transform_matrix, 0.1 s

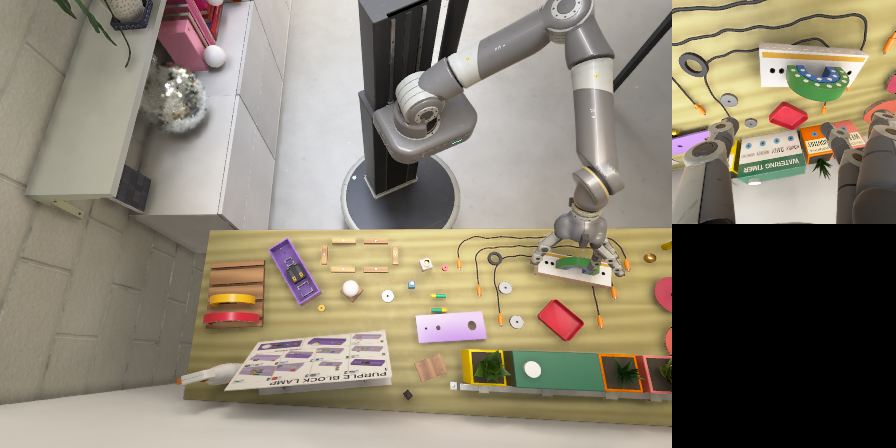R 632 177 159, 44 -11 -89, 54 83 16, 116, tips 0 -76 182, 30 116 165, 0 64 185, -30 116 164. Base. Camera 669 -402 1230, -36 3 -93, 38 92 -12
matrix: -0.717 0.541 0.440 0.632 0.552 0.826 -0.115 0.177 -0.425 0.161 -0.891 0.159; gripper: 0.116; thumb: 0.000 -0.076 0.182; index: 0.030 0.116 0.165; middle: 0.000 0.064 0.185; ring: -0.030 0.116 0.164
base: 0.000 0.000 0.000

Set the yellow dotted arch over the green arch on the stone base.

matrix: -0.721 0.514 0.464 0.623 0.558 0.828 -0.051 0.117 -0.411 0.222 -0.884 0.169; gripper: 0.152; thumb: 0.000 -0.091 0.176; index: 0.030 0.123 0.159; middle: 0.000 0.089 0.179; ring: -0.030 0.125 0.157
base: 0.000 0.000 0.001
